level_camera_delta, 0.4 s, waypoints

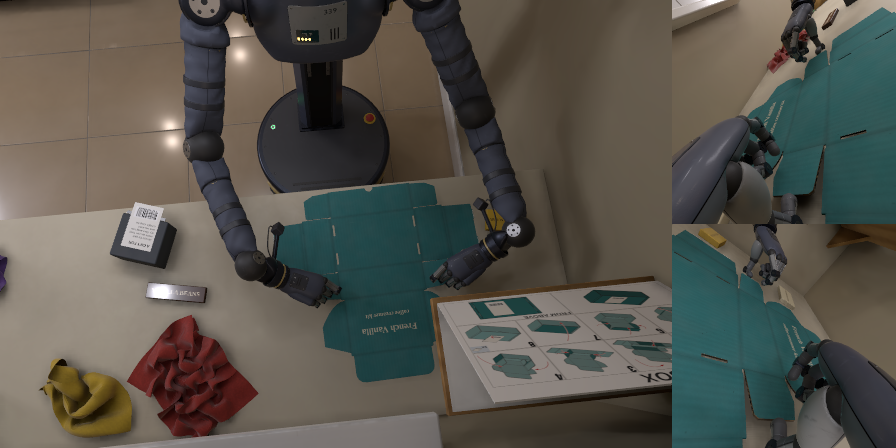R -32 1260 148, 30 95 -10, 90 -32 -29, 28, tips 15 17 107, 16 76 107, 6 44 75, -10 40 67, -21 39 60. L 275 1260 187, -27 95 -17, 80 32 50, 28, tips 15 -17 107, 16 -77 107, 6 -44 75, -10 -40 66, -21 -40 59. Base. Camera 1279, 0 97 24, 100 0 0

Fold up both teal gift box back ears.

R523469504500500496497t503503498i500500500m500500500r500500500l500500500 L477471497499500503497t504497498i499500500m500500500r500500500l500500500 B500500500
